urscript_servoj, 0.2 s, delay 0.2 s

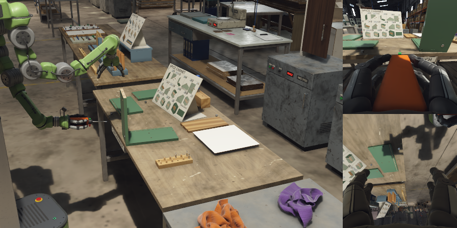R joints 10 7 55 60 154 145 -28, 590 -158 315, 20 47 -86, -91 41 2, 126, tips 18 -74 146, 18 74 147, -18 74 147, -18 -74 146. L joints -71 -14 42 19 45 64 31, 395 -161 54, 90 -41 -11, -41 -91 0, 35, tips 19 25 145, 18 -26 146, -18 -25 146, -18 26 146. Torso joints 826. Base. Camera -542 -2121 988, 58 71 -39, 77 -63 0
servoj([0.1686, 0.1271, 0.9680, 1.0408, 2.6953, 2.5281, -0.4866]) # right
rq_move(0) # right
set_thumb([0.018, -0.074, 0.146]) # right
set_index([0.018, 0.074, 0.147]) # right
set_middle([-0.018, 0.074, 0.147]) # right
set_ring([-0.018, -0.074, 0.146]) # right
servoj([-1.2457, -0.2502, 0.7415, 0.3319, 0.7840, 1.1236, 0.5483]) # left
rq_move(184) # left
set_thumb([0.019, 0.025, 0.145]) # left
set_index([0.018, -0.026, 0.146]) # left
set_middle([-0.018, -0.025, 0.146]) # left
set_ring([-0.018, 0.026, 0.146]) # left
set_torso([0.826])
set_base([0.000, 0.000, 0.0000])

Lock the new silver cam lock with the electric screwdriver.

servoj([0.1749, 0.1236, 0.9707, 1.0410, 2.6960, 2.5320, -0.4935]) # right
set_thumb([0.018, -0.073, 0.147]) # right
set_ring([-0.018, -0.074, 0.147]) # right
servoj([-1.2505, -0.2472, 0.7431, 0.3289, 0.7907, 1.1247, 0.5411]) # left
rq_move(214) # left
set_thumb([0.018, -0.007, 0.130]) # left
set_index([0.016, 0.017, 0.124]) # left
set_middle([-0.019, 0.018, 0.123]) # left
set_ring([-0.020, -0.017, 0.124]) # left
set_base([0.023, 0.078, 0.0032])
